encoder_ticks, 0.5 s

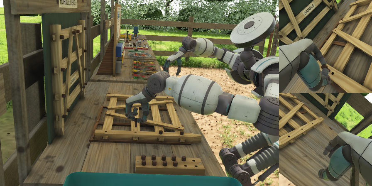R joints 144 100 -90 135 84 -72 27, 528 -424 159, -1 -1 -100, 98 17 -1, 52, tips 21 22 153, 30 94 155, 5 94 155. L joints 116 67 -73 98 89 -60 -4, 806 365 92, 2 -1 -100, -83 55 -2, 4, tips 24 -40 133, 27 -73 135, 9 -55 81. Torso joints 274. Base. Camera 835 1540 588, -3 -96 -29, -100 2 5
3684,3184,1026,3584,3004,1234,2356,52,21,22,153,30,94,155,5,94,155,3372,2806,1215,3158,3064,1369,2005,4,24,-40,133,27,-73,135,9,-55,81,274,0,0,2048

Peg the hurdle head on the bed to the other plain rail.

3684,3184,1026,3584,3004,1234,2356,52,21,22,153,30,94,155,5,94,154,3357,2809,1214,3159,3058,1386,2001,0,25,-43,132,28,-70,134,9,-55,81,274,0,0,2048
